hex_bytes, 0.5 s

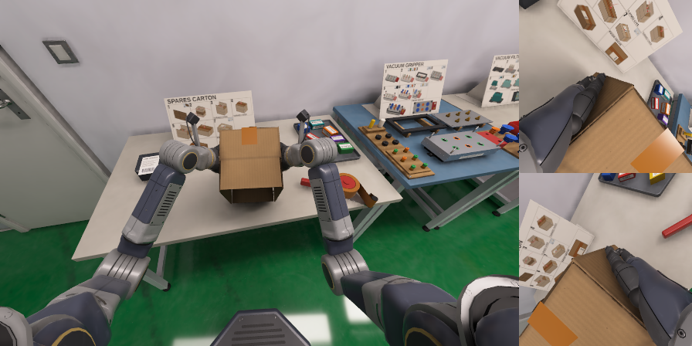R 4 425 479, -90 34 28, 44 65 62, 30, tips 55 104 74, 27 143 96, 5 154 102, -17 145 98, -40 123 85. L -66 425 477, 87 33 37, 50 -65 -57, 29, tips 55 -104 74, 27 -144 97, 4 -154 101, -18 -145 97, -40 -123 85. Base. Head -3 47. Camera 1424, 0 73 68, 100 0 0

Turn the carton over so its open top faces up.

78C99B8DA7ED5F2C07B088048057FF7F480580A8008008008008008008027F77FC7896788C77F15C340FB0E82A807801800800800800800800800800800800800800800800800800800
